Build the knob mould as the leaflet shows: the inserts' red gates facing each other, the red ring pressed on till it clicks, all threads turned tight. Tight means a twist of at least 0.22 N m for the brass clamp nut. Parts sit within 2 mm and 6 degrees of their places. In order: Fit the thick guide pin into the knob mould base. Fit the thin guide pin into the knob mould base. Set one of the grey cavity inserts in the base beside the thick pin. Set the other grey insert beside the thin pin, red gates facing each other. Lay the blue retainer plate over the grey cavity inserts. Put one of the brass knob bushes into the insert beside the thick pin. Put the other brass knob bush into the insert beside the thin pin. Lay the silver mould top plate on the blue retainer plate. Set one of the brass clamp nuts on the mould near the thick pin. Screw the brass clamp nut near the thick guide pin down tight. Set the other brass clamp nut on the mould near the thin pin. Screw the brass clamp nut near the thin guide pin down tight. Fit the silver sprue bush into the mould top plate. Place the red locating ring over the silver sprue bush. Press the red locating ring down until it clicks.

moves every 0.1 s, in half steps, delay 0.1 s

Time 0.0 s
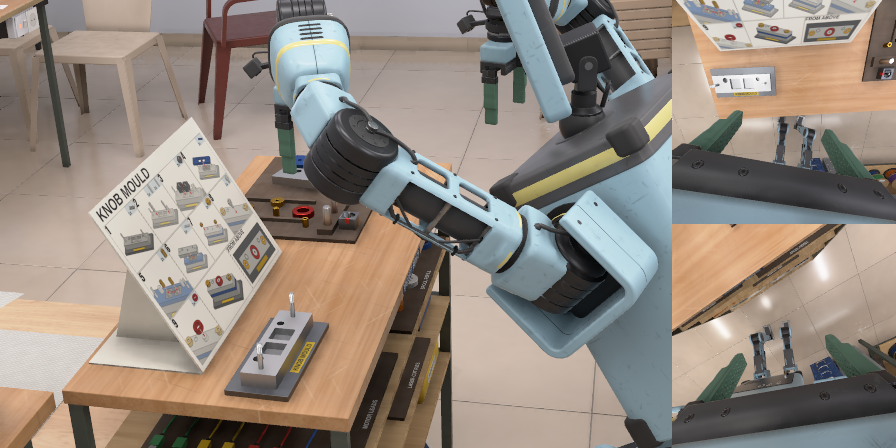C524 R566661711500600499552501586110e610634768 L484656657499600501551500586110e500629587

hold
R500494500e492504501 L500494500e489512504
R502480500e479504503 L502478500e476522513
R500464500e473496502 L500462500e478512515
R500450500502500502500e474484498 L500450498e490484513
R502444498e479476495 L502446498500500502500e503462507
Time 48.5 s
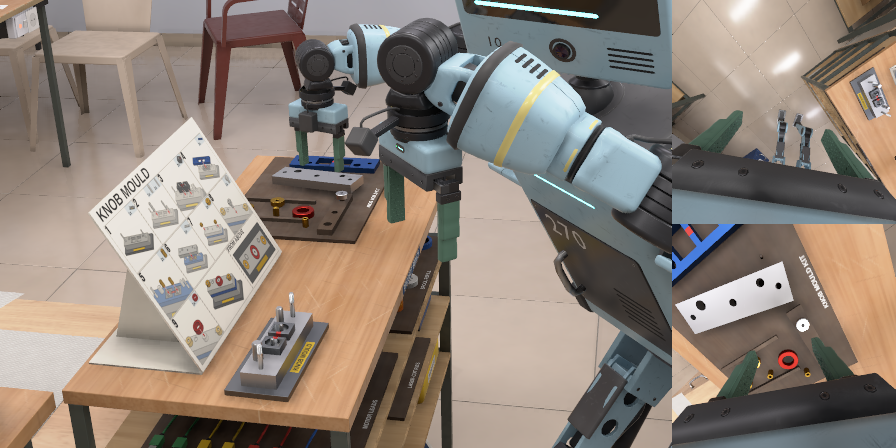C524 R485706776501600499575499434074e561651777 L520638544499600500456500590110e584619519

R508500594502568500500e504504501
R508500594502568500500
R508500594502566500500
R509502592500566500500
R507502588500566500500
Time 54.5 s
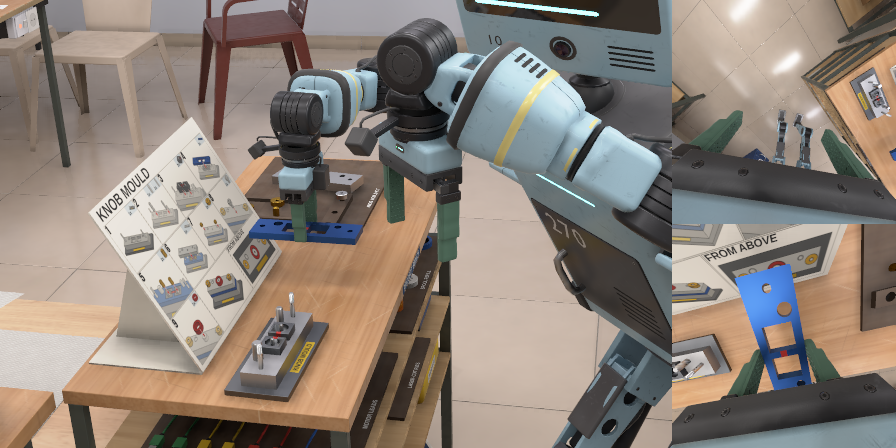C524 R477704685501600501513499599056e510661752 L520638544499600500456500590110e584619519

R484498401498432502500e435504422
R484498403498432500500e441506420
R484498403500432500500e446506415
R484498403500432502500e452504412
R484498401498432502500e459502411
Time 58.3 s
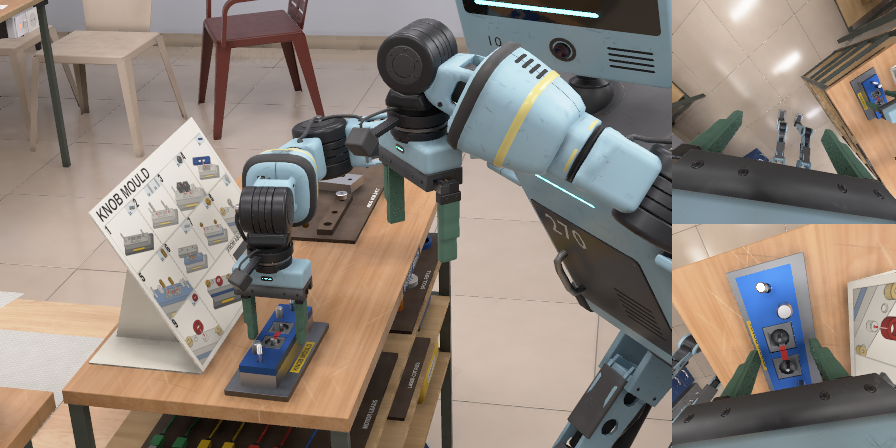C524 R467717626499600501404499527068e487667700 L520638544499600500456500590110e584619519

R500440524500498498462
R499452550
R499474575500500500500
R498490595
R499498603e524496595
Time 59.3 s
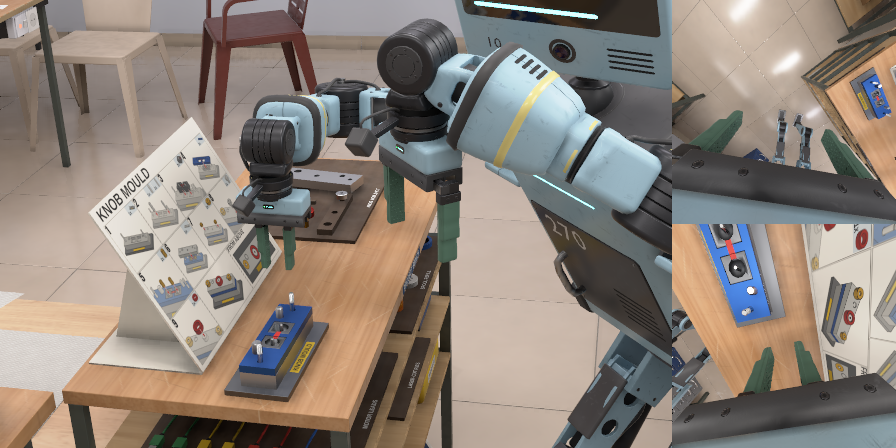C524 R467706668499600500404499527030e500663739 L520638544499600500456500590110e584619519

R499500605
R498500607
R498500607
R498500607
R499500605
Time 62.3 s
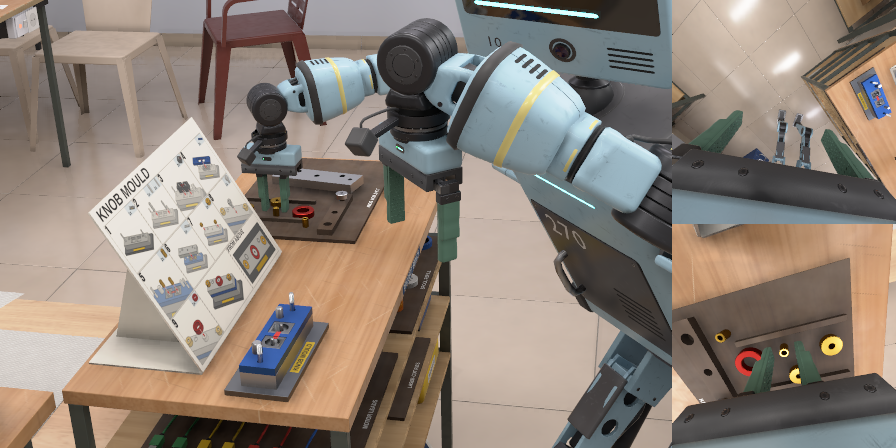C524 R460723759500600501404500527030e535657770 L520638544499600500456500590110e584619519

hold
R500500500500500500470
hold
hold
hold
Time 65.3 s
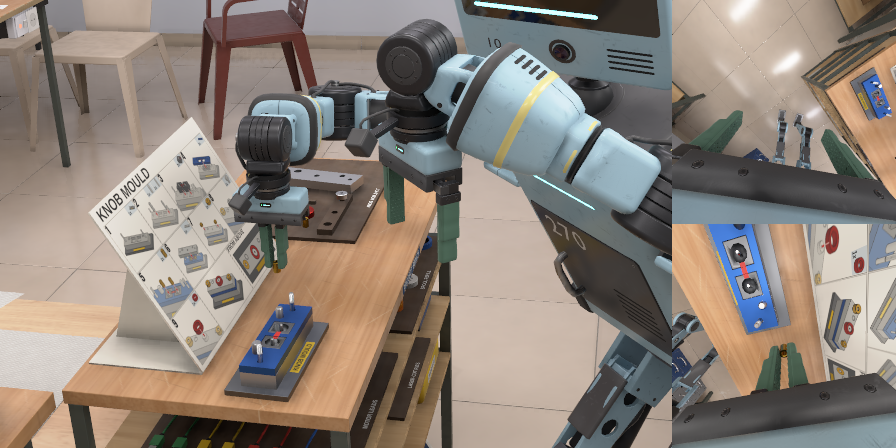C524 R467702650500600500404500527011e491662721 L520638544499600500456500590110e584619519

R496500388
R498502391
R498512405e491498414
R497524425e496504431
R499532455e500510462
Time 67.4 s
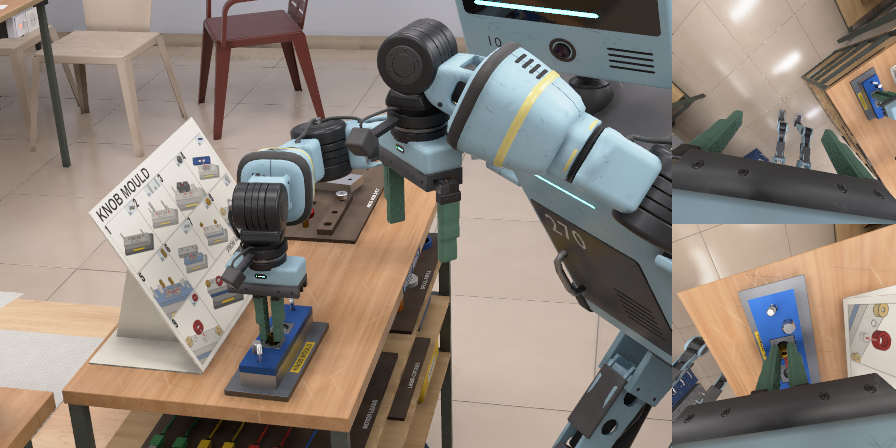C524 R466716621500600500404500527011e487668694 L520638544499600500456500590110e584619519

hold
hold
R500502500500500498513
hold
hold
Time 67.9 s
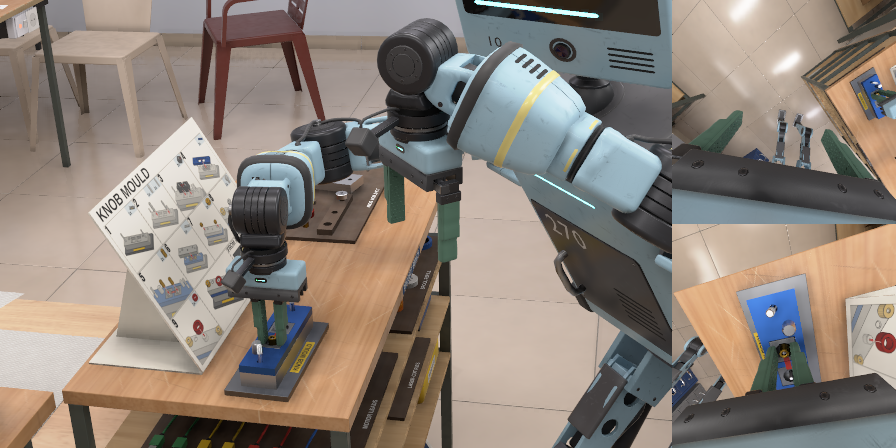C524 R466717621501600500404500527024e487668694 L520638544499600500456500590110e584619519

hold
R500498500
R500484500
R500466502
R500452512
R502448527500498500506
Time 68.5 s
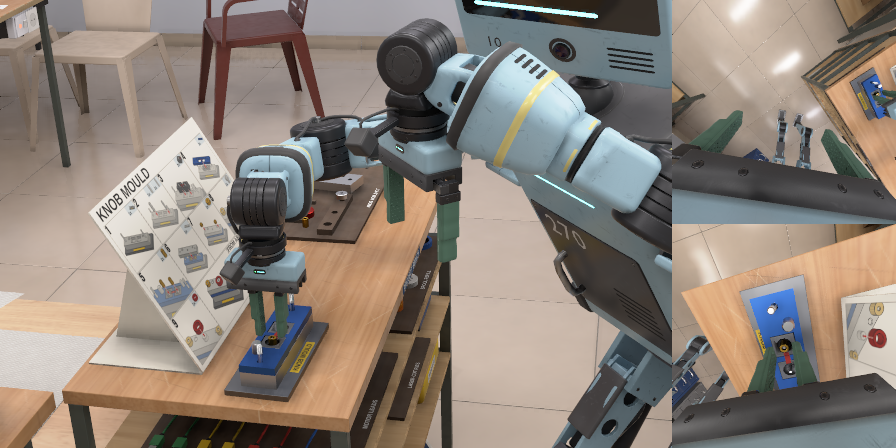C524 R466711622501600500404501527024e487666695 L520638544499600500456500590110e584619519

R504464553
R504486580500496500500e505490576
R506498598500496500500e512494595
R506498606500496500500
R508500608502496500500
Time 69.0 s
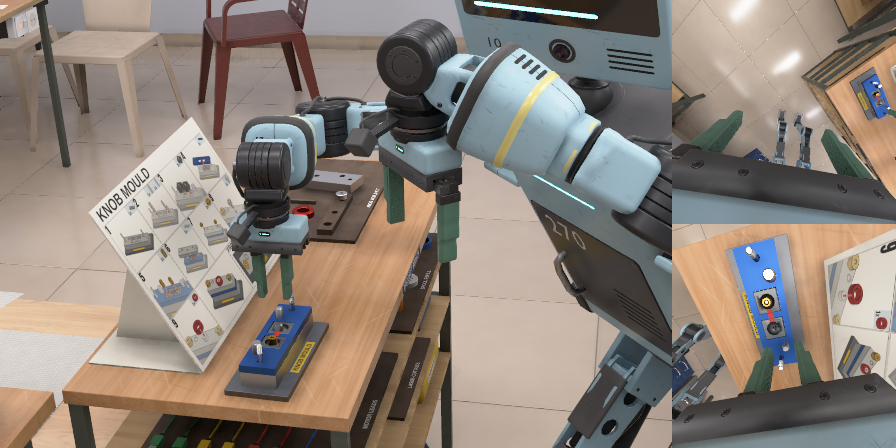C524 R467706643500600500403500524030e489664715 L520638544499600500456500590110e584619519

R508502608502496500500
R508502606500494498500
R508500606500494498500
R508500608
R506500608500496500500e560486588
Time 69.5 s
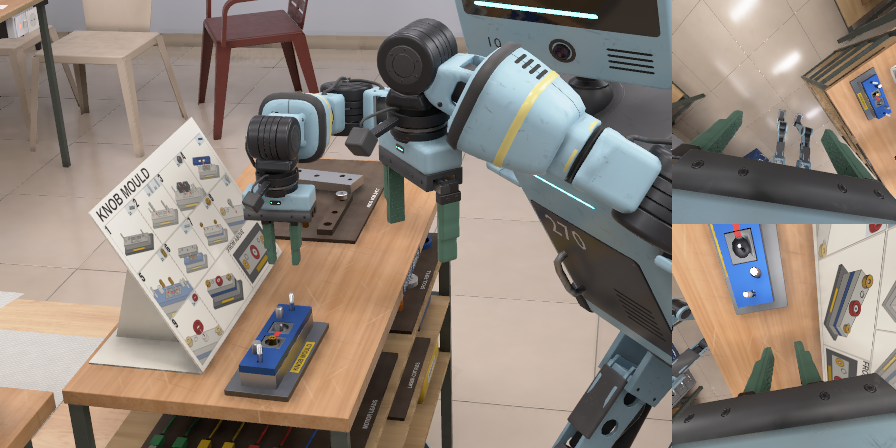C524 R470706672500600500402500520030e501663741 L520638544499600500456500590110e584619519

R506500606500496500500e565482582
R508500606502496500500
R508502608502496500500
R506502608500496500500
R506500608500496500500
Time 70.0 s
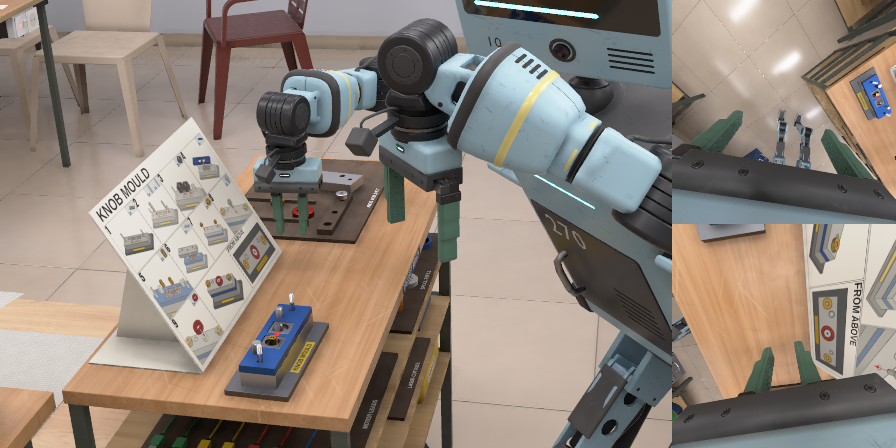C524 R472706701500600500401500516030e520659761 L520638544499600500456500590110e584619519

R508500606500496500500
R508500606500496500500
R506500606500496498500
R506500606502494500500
R507504604502494500500
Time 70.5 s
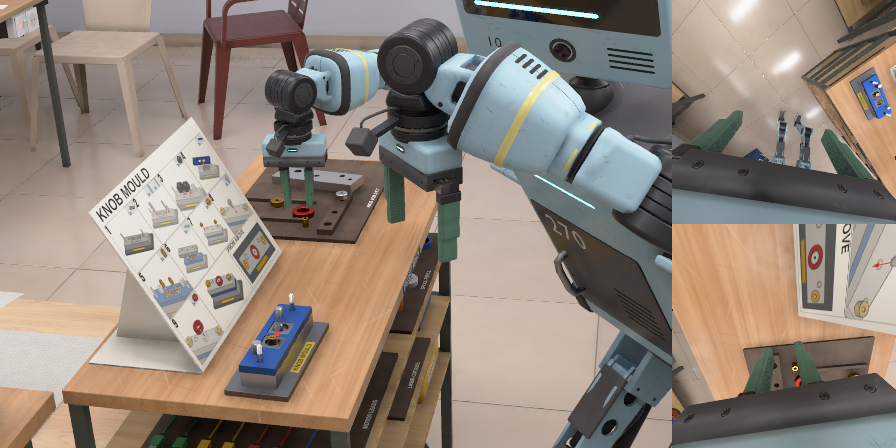C524 R474706730500600500401500511030e539655771 L520638544499600500456500590110e584619519

R505520586e546496517
R503536563
R501540535
R502534514500500500500
R499522504
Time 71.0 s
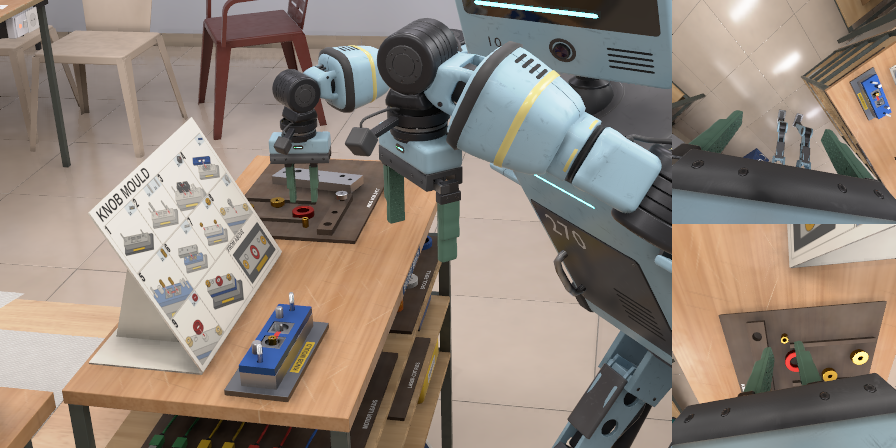C524 R475714745500600500400500510030e546654774 L520638544499600500456500590110e584619519

R500514502
hold
hold
hold
R498508498
R498520498
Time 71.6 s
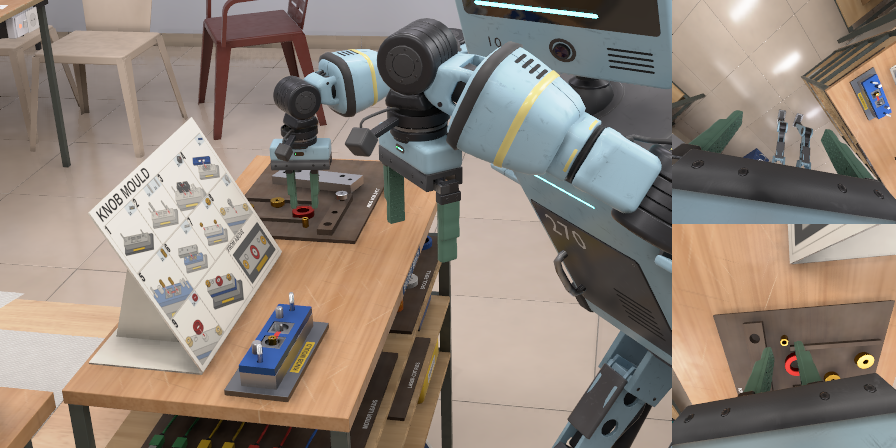C524 R475716745500600501400500510030e546654774 L520638544499600500456500590110e584619519

R498528498
R498528498
R500524500
R500518500
R500510500
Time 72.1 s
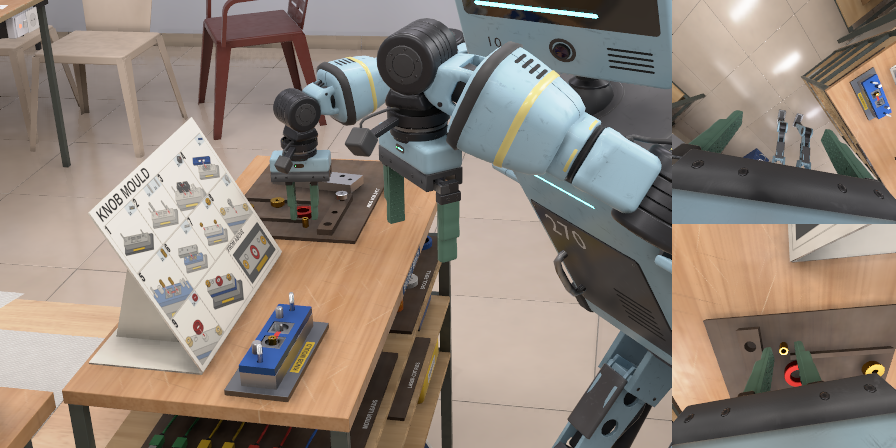C524 R475722745500600501400500510030e545654774 L520638544499600500456500590110e584619519

hold
hold
R502500500500500500470
hold
hold
hold
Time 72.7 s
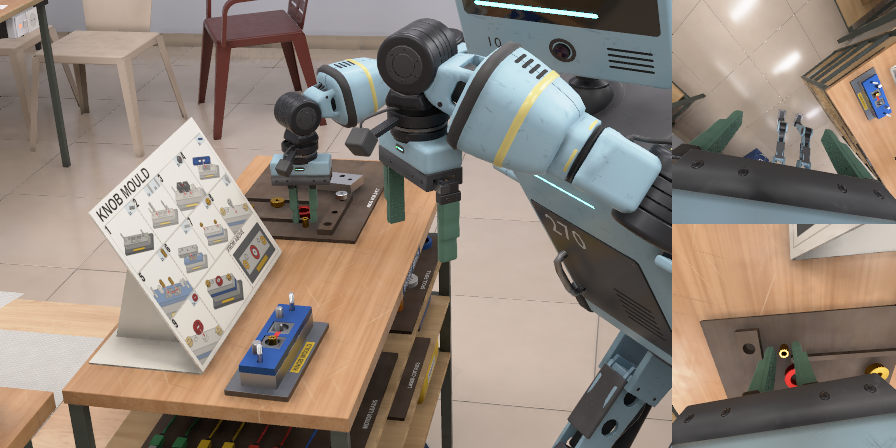C524 R475723745500600501400500510011e545654774 L520638544499600500456500590110e584619519

hold
hold
R500498500
R500482500
R498462500
R499438496
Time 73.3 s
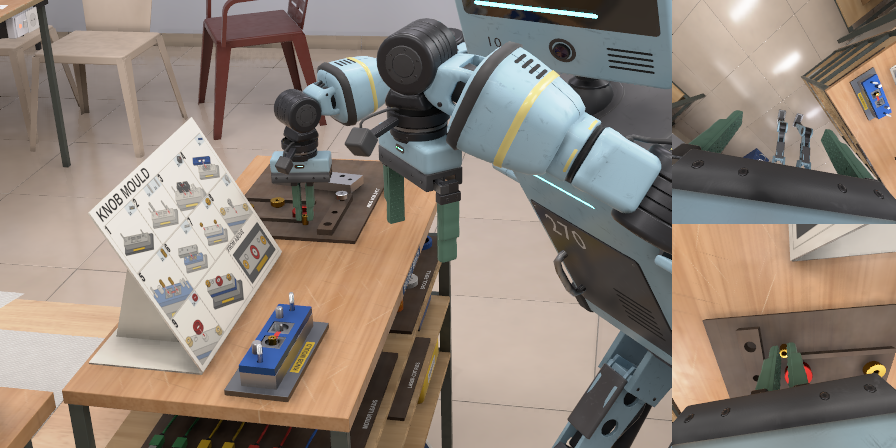C524 R475719745500600501400500510011e545653774 L520638544499600500456500590110e584619519

R500422486
R500424462500502500500
R498438435
R495462412500504498500
R493486398500506498500
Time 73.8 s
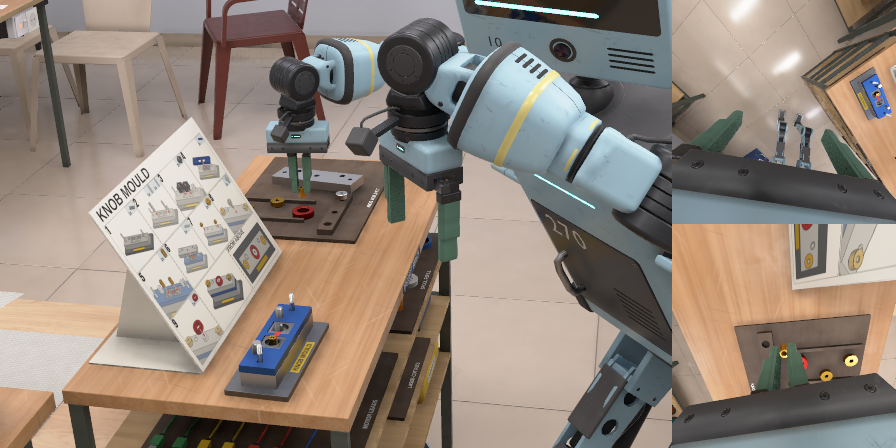C524 R474702732500600500401500512011e540654772 L520638544499600500456500590110e584619519

R494498390
R496500388500504500500
R496500390500506500500
R494500390e424514452
R494500390498504500500
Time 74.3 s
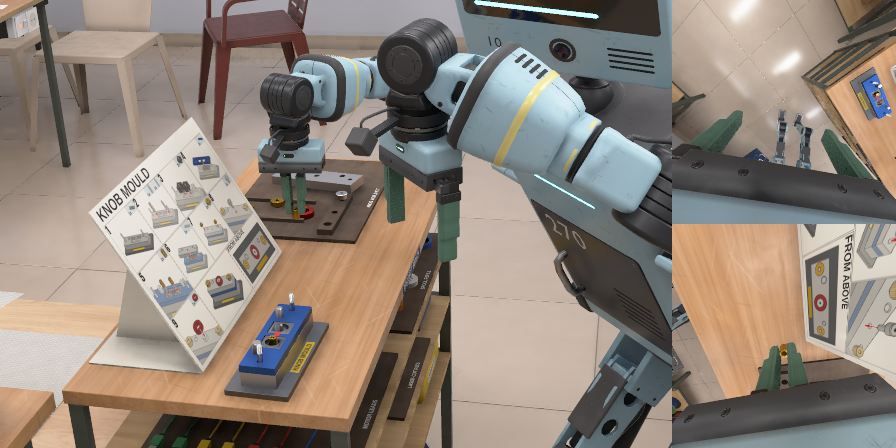C524 R473702702500600501401500516011e520659761 L520638544499600500456500590110e584619519

R494498388498504502500
R494500388500504500500
R494500390500506500500
R494500390
R494500390500504500500e442504413
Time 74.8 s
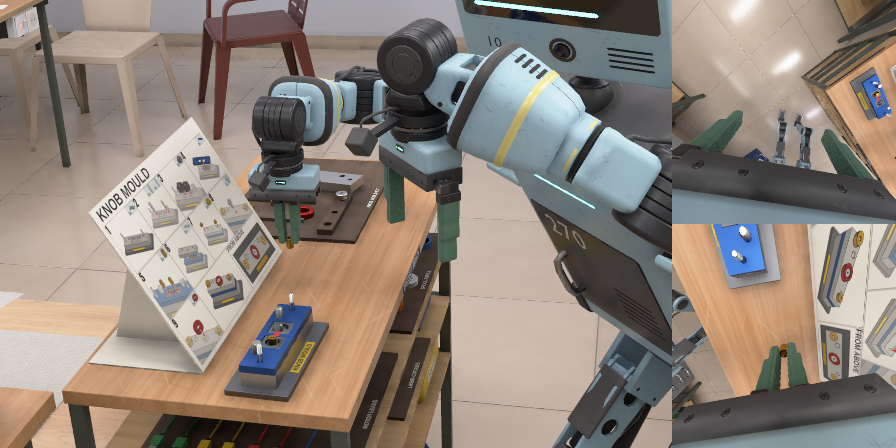C524 R471702672500600500402500521011e501662741 L520638544499600500456500590110e584619519

R494500390500506500500e449500409
R494500390
R496500390498504500500
R496502392498504500500
R493512408500504502500
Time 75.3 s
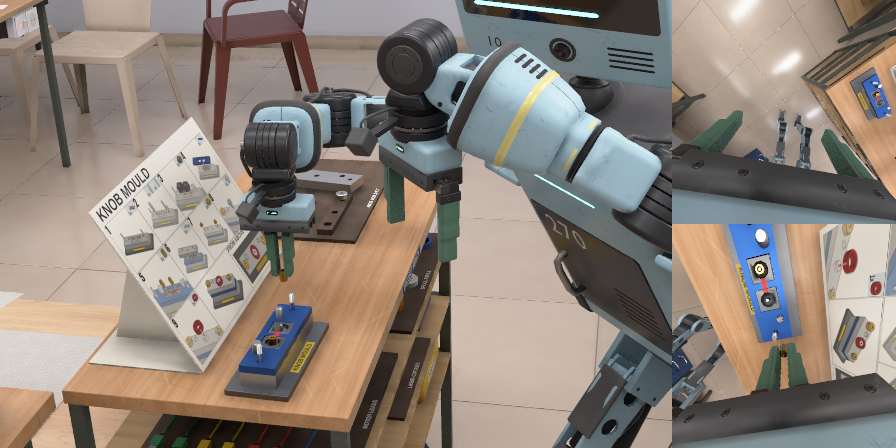C524 R469702642501600500403501525011e489663714 L520638544499600500456500590110e584619519

R497524427500504502500
R499532455
R499532482
R499524496
R500514498
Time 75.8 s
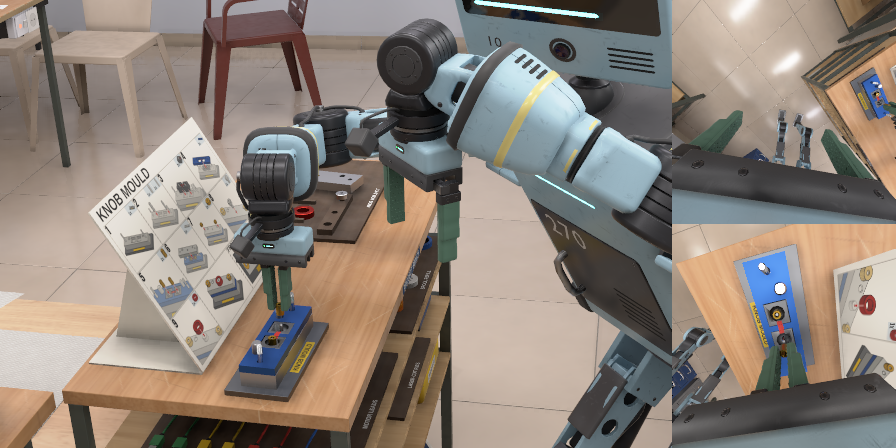C524 R469709631500600500404500527011e488666704 L520638544499600500456500590110e584619519

hold
hold
hold
R500508502
R500516502e500498502
R500520500
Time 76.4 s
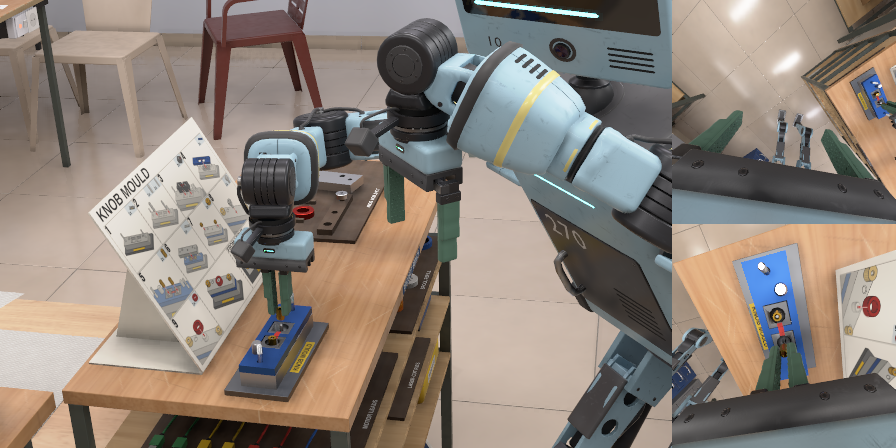C524 R469711631500600500404500527011e488667705 L520638544499600500456500590110e584619519

R498518500
R500522500
R500522500
R500514500
hold
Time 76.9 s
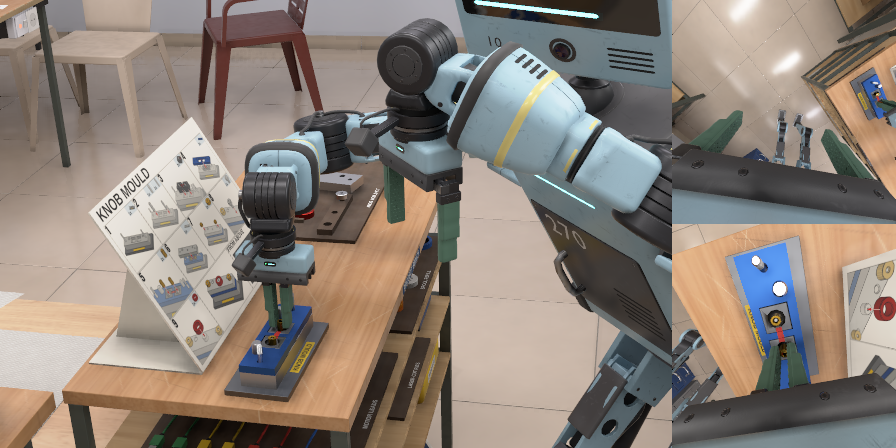C524 R469716631500600500404500527011e488669705 L520638544499600500456500590110e584619519

hold
R500502500500500498513
hold
R500502500500500500500
hold
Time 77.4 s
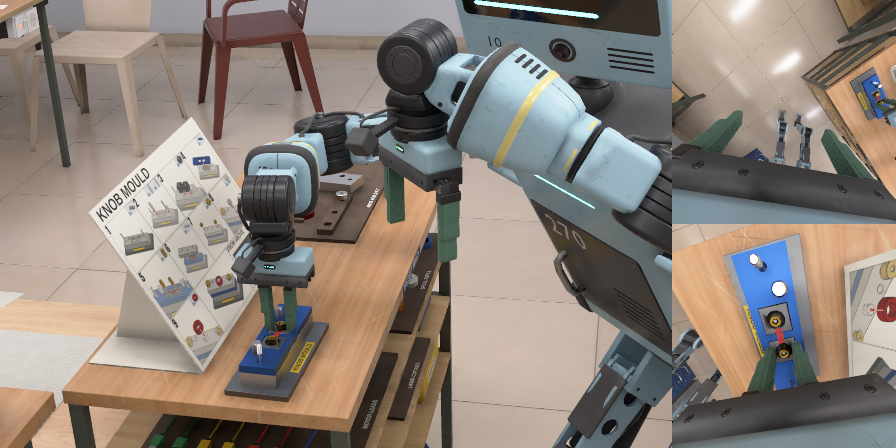C524 R469717631500600500404500527024e488669705 L520638544499600500456500590110e584619519

R500490500
R500474500
R501458506
R501448518
R501456536500506500540
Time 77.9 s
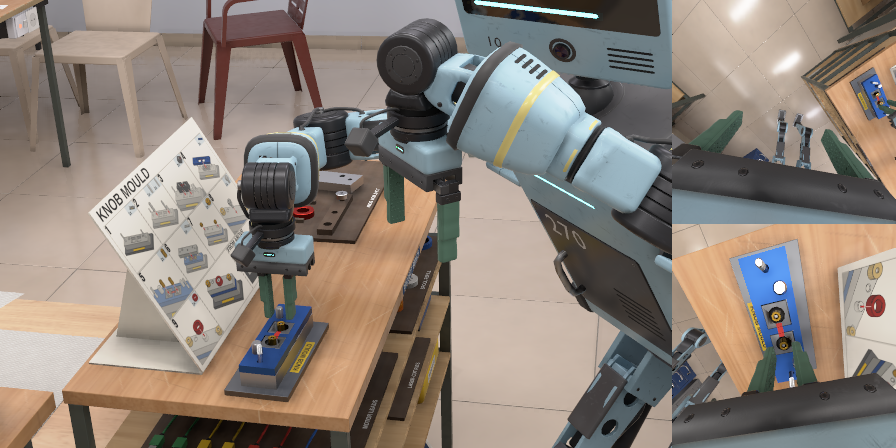C524 R469709633500600500404500527024e488666706 L520638544499600500456500590110e584619519

R503476551500518500540
R504494571500528498540
R507500592500532498529
R506500606500534498500e534492600
R508500610500534498500
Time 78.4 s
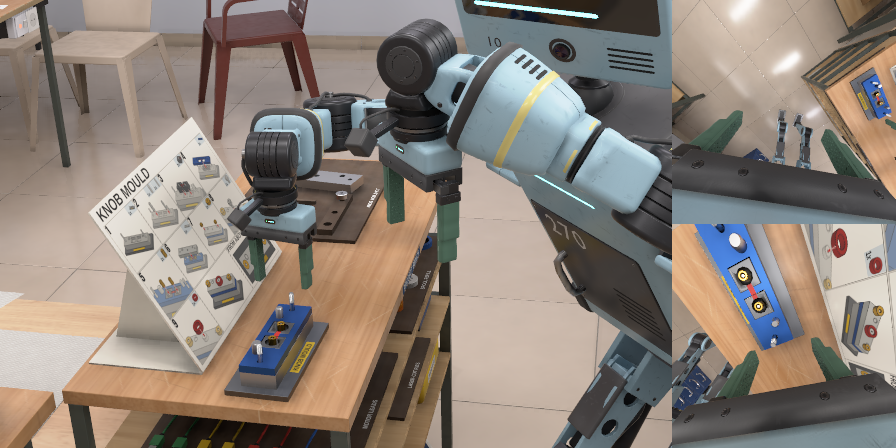C524 R470706654501600500413501549074e493664726 L520638544499600500456500590110e584619519

R508500608502534498500
R506502608502534498500
R506500608500534498500
R508500608500534498500
R506500608502534498500
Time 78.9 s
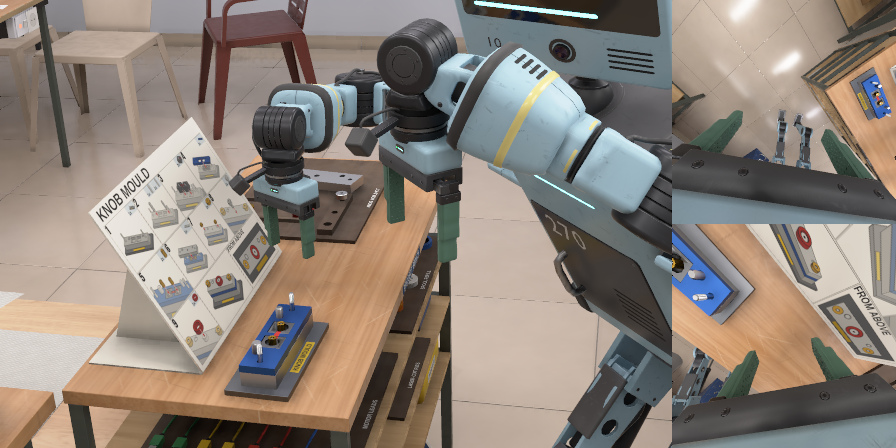C524 R472706683502600500433501574074e508662750 L520638544499600500456500590110e584619519

R506500608502534498500
R506502608500534498500
R506500608500534498500
R506500608500534500500
R508500608502536500500
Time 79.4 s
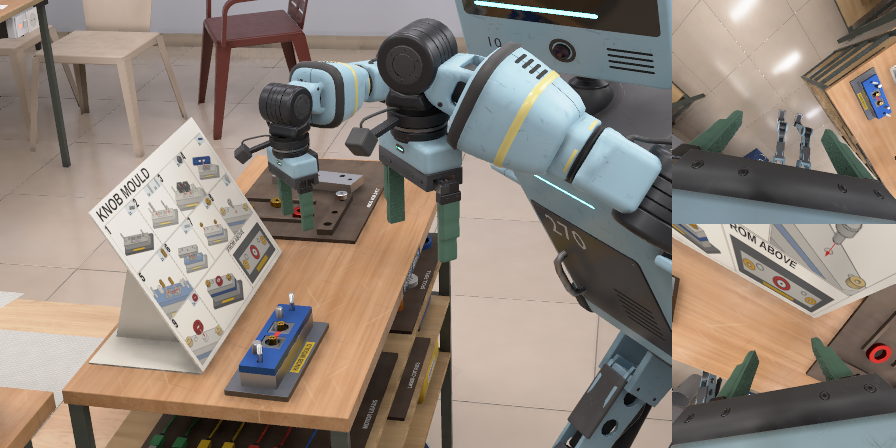C524 R474706713503600500460501592074e528658766 L520638544499600500456500590110e584619519

R506500610502536498500
R506500610500534498500
R506500608500534498500e557488523
R506502608500534498500e550492518
R506502608502534500500e548496515
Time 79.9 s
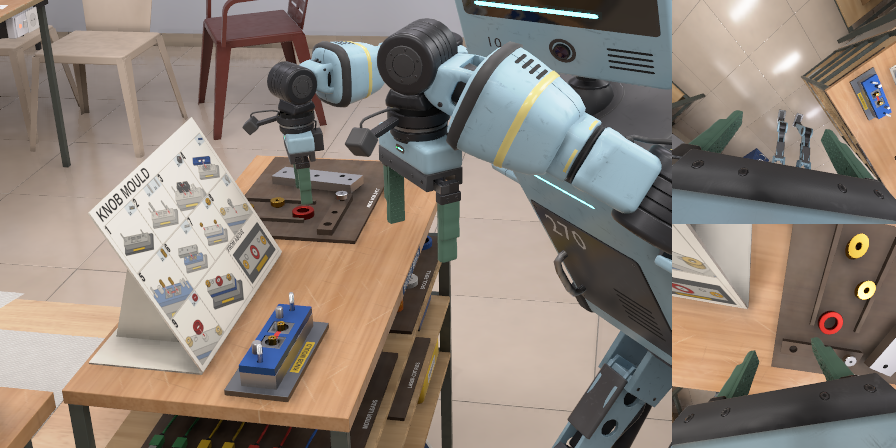C524 R476706742504600499492501600074e544653773 L520638544499600500456500590110e584619519

R506500608502534500500
R506500608500534498500
R506500608500534498500
R506500610502534500500
R506500608502534500500
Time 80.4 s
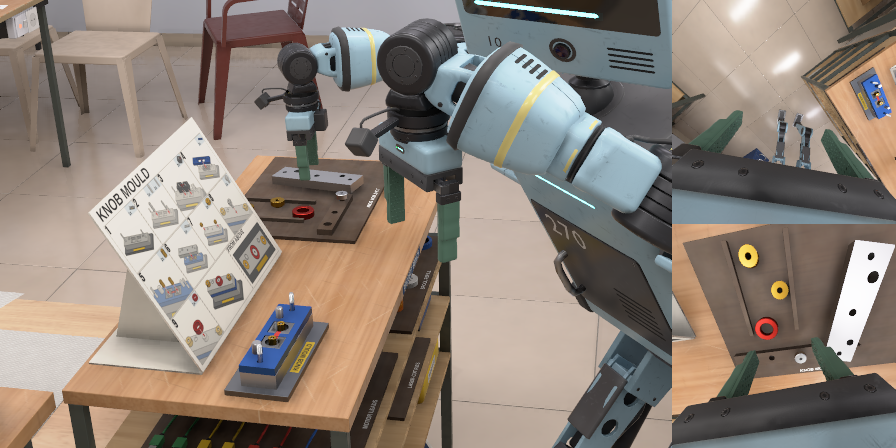C524 R478706772504600498524501597074e553651775 L520638544499600500456500590110e584619519

R506502598502534498500
R504504580502536498500
R503512563502528500500e496506499
R502528555500514500500e492512499
R500538540500504500500
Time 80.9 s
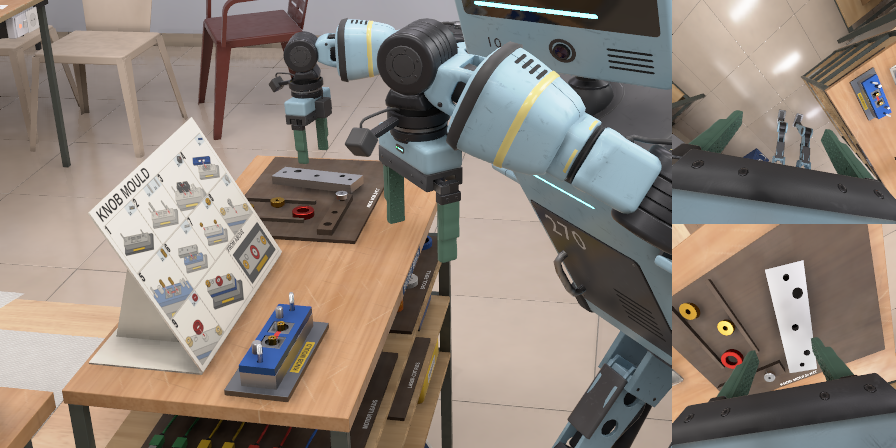C524 R480709793504600498548500588074e552652775 L520638544499600500456500590110e584620519

R499540522
R501530508
R500518502
R500508500
hold
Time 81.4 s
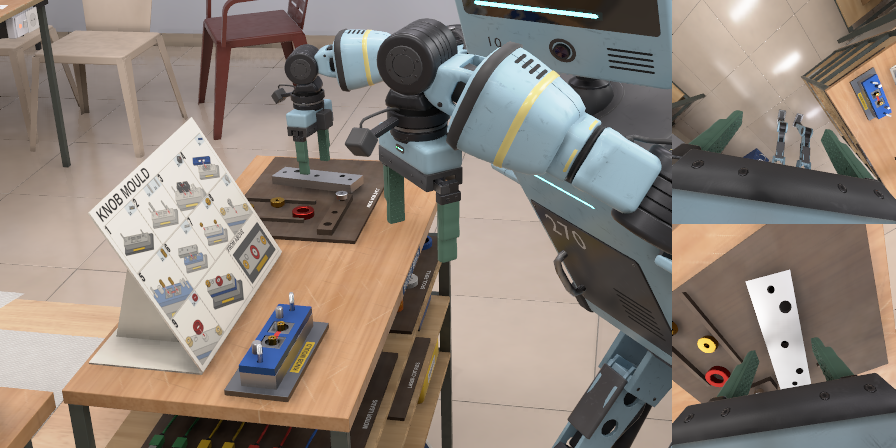C524 R480716796504600498548500588074e551653775 L520638544499600500456500590110e584619519

hold
R502510500
R504522501502500500500
R502528500
R502528500
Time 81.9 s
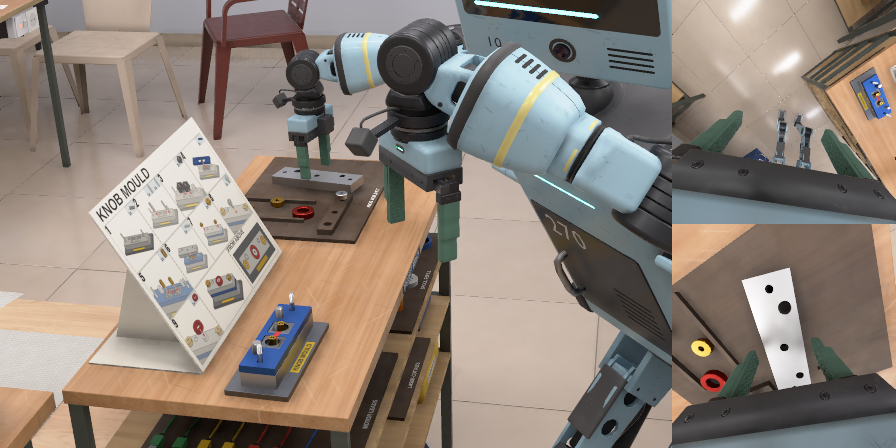C524 R480719796504600499548499588074e551653775 L520638544499600500456500590110e584619519

R500526500
R502520500
R500512500
hold
hold
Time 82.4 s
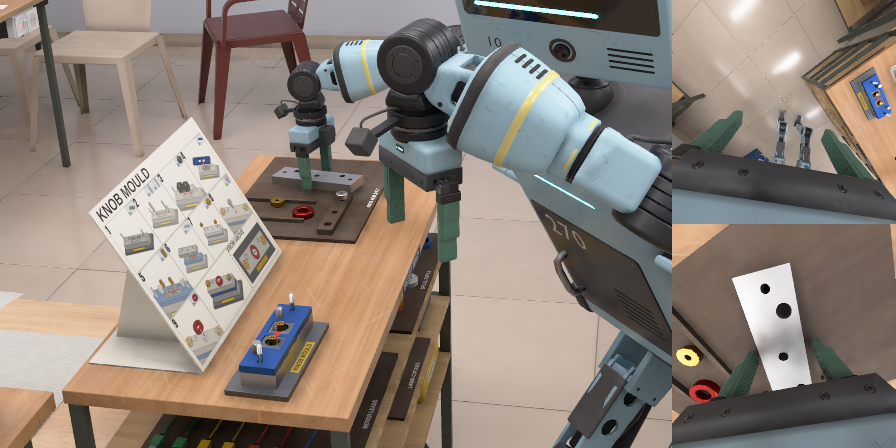C524 R481724796504600499548499588074e550653775 L520638544499600500456500590110e584619519

R500498500500500500460
R500500500500500500460
R500500500500500500460
R500500500500500500460
R500498500500500500490
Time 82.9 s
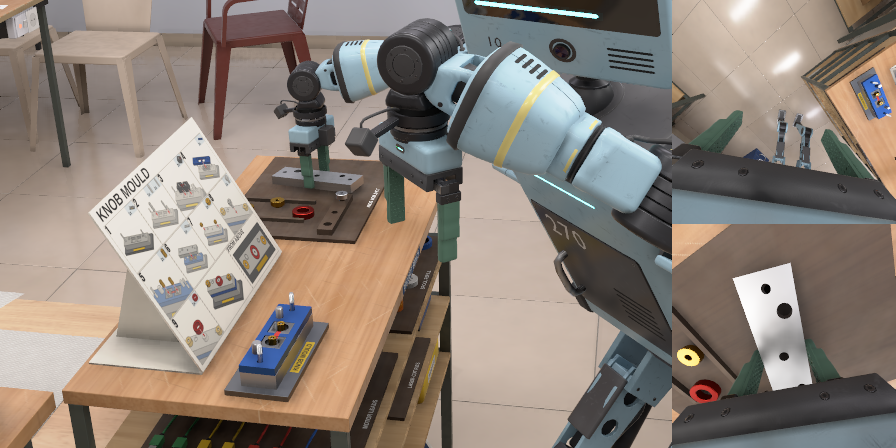C524 R481724796504600499548499588056e550653775 L520638544499600500456500590110e584619519

R500482500500500500490
R500462498500500500490
R501436494
R502418484
R503424466500494500500e518494503
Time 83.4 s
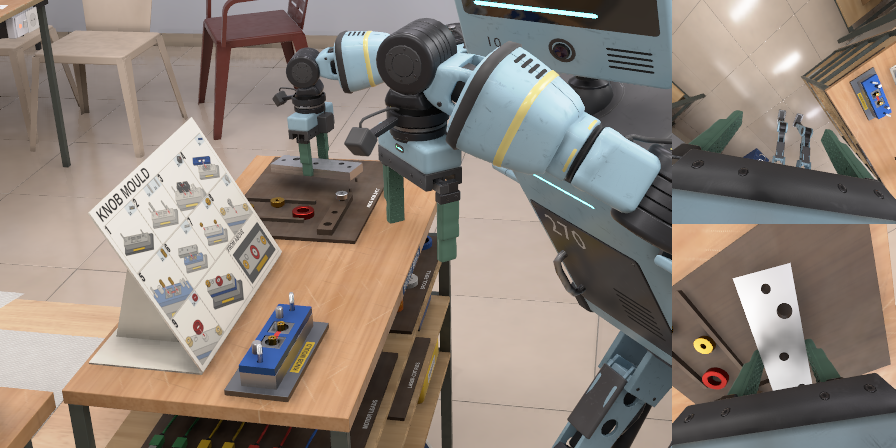C524 R481712794504600499548499588056e552651775 L520638544499600500456500590110e584619519

R504444446500486500500e512500504
R503466426500476500500
R505484412500468500500
R505494400498466500500
R506496394498466500500
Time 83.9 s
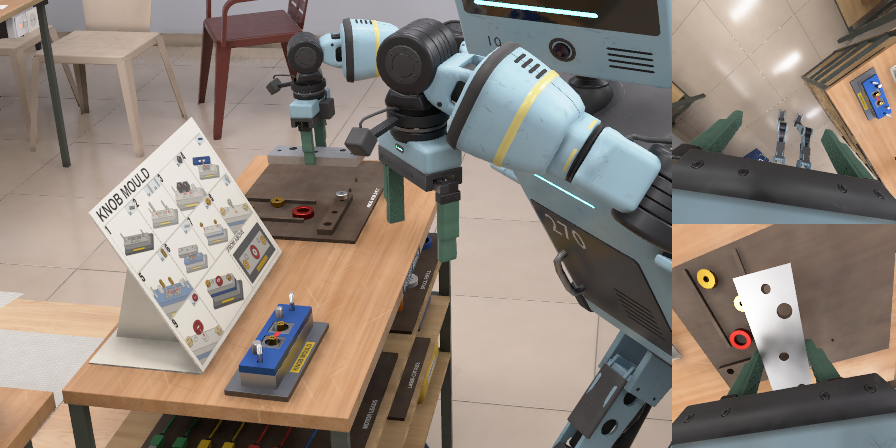C524 R481704774504600500527499596056e556650776 L520638544499600500456500590110e584619519

R504498391498466500500
R504498389498468500500e480508497
R505498387498468500500e474514496
R506496390500466500500
R504498389500466500500
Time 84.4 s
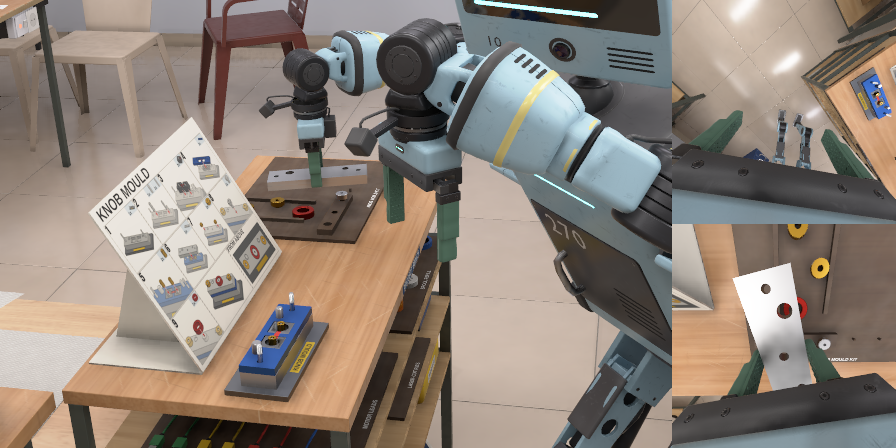C524 R482704744504600501496499600056e551652775 L520638544499600500456500590110e584619519

R504498391498468500500
R502498391498468500500
R500496391498466500500
R496496390498466500500
R494496392498466500500
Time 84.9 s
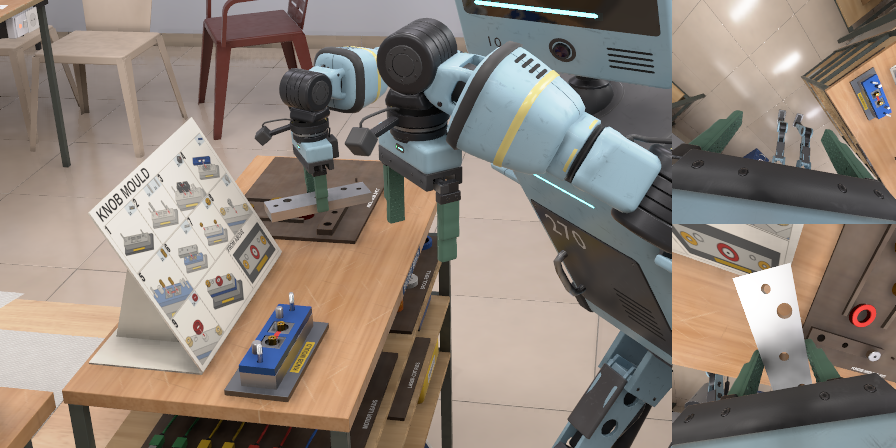C524 R482704715504600501466500594056e534655769 L520638544499600500456500590110e584619519

R492498392500466502500
R490498391500468502500
R488498391498468500500e416518437
R484496390498468502500
R482494392500466502500
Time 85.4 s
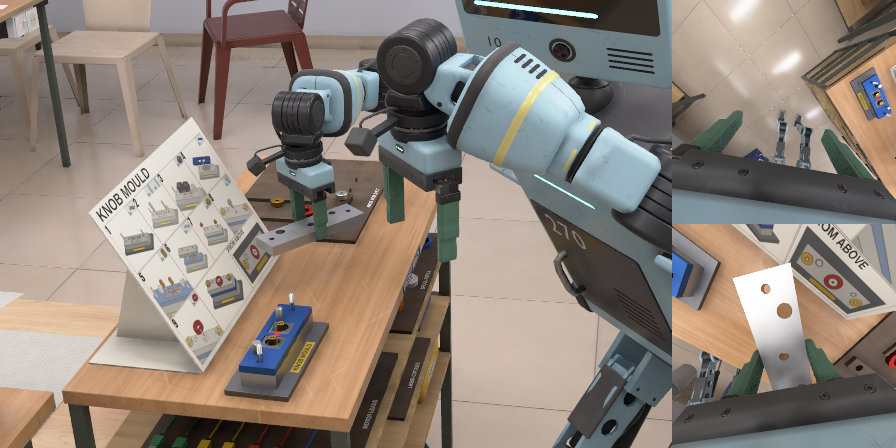C524 R479704689503600501441501581056e515661757 L520638544499600500456500590110e584619519

R480496392500466502500
R478496392498468502500
R480498392498468502500
R481498394498468502500
R479496394498466502500e458498403
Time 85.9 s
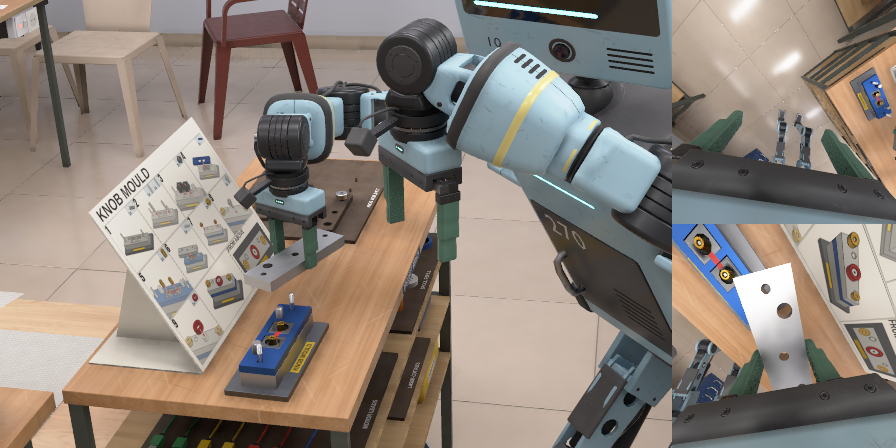C524 R473704657501600501418501557056e494665728 L520638544499600500456500590110e584619519

R480496392498466502500e464494400
R479496394498468502500e472496401
R482498404498472502500e481498410
R484496419498476502500e487494421
R490500446500484502500
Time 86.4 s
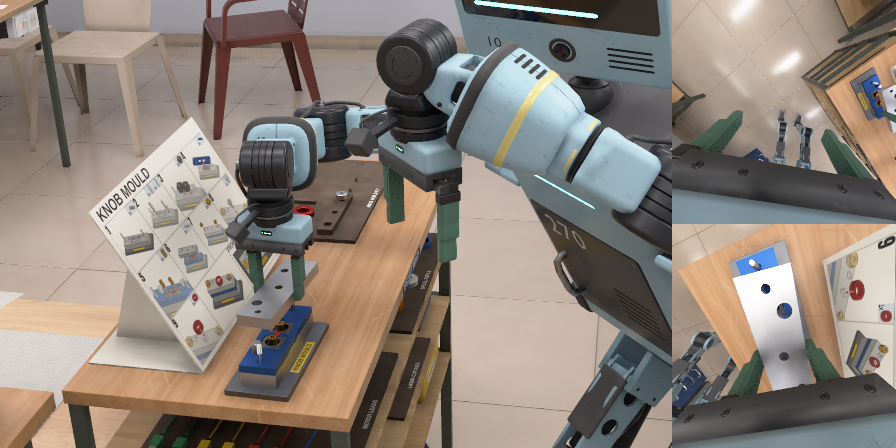C524 R468704630501600500405501531056e487664703 L520638544499600500456500590110e584619519

R494504471500490502500
R496506489
R498504498
hold
R500498500
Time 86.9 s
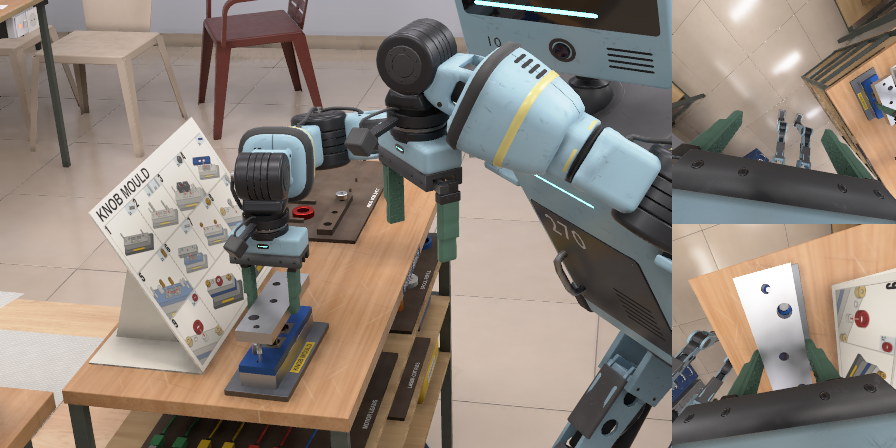C524 R467706626500600500404500527056e487665699 L520638544499600500456500590110e584619519

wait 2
R502506500500500498500
R504514501
R502518500
R500518500
R500522500
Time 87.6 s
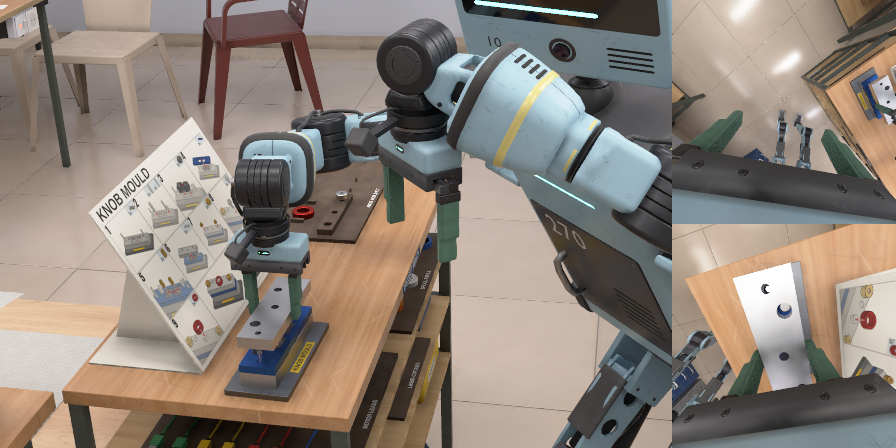C524 R467709626501600500404501527056e487667699 L520638544499600500456500590110e584619519

R500528500
R500526500
R500520500
R502510500
hold
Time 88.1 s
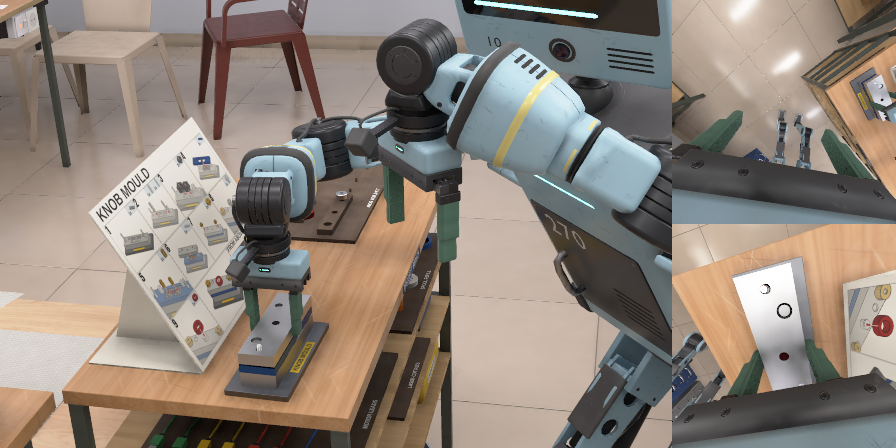C524 R467716626500600500404500527056e488670699 L520638544499600500456500590110e584619519

hold
hold
R500504500498500498512
hold
hold
R500500500500500500500
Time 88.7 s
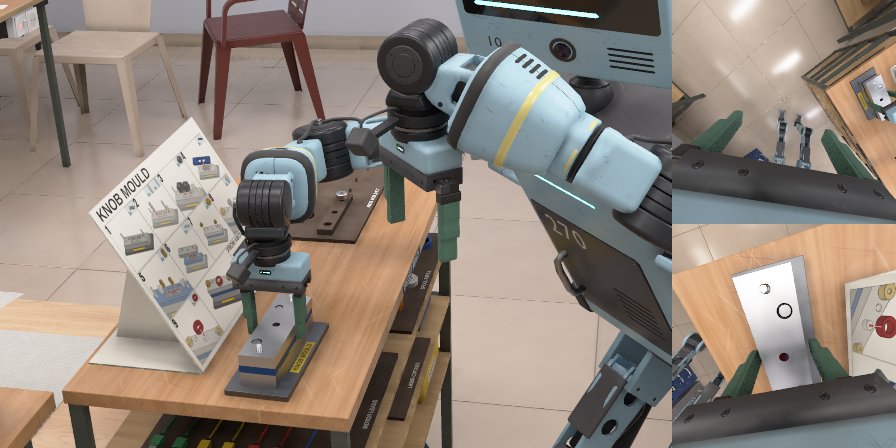C524 R467717626501600500404501527068e488670699 L520638544499600500456500590110e584619519

R500490500
R500474500
R501458506
R501450518
R500458538500498500478e501476535
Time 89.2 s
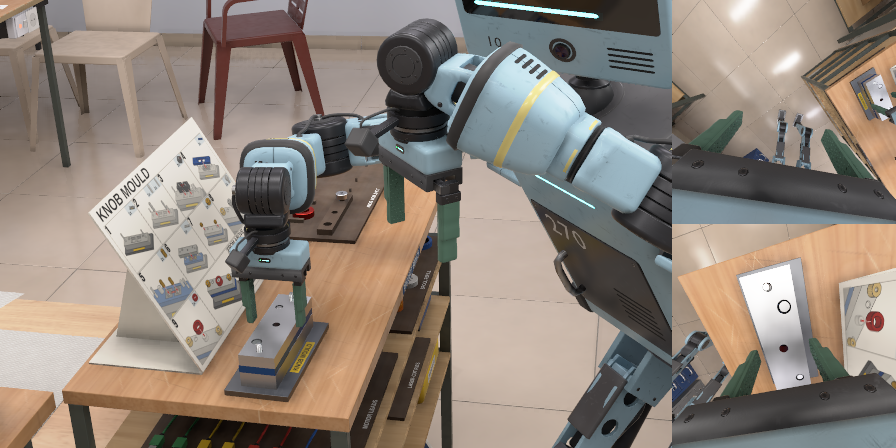C524 R468709628501600500404501527068e487667701 L520638544499600500456500590110e584619519

R500478567500496500500e507484564
R501494589500494500500
R499500601500492500500
R501500605500492500500
R502500607500492500500
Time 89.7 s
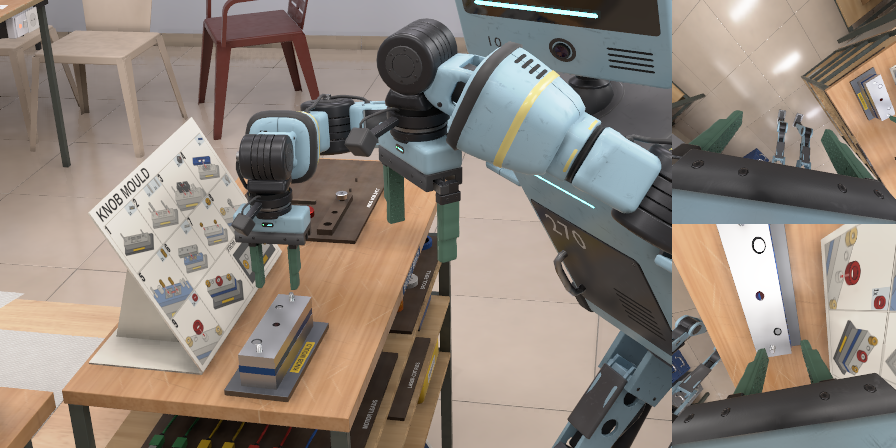C524 R468706651500600499402500521046e492665722 L520638544499600500456500590110e584619519

R502500607502492500500
R500500607502494498500
R500502607500494498500
R502502607500492500500e557482581
R502500607500492500500
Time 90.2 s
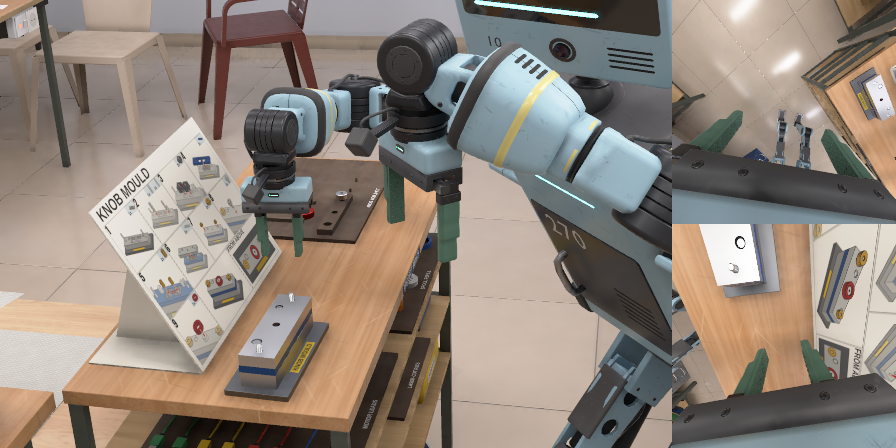C524 R468706680500600500401500514046e505663746 L520638544499600500456500590110e584619519

R500498607500494500500
R500500607502494500500
R500502607502492500500
R500500607500492500500
R498500607500492500500
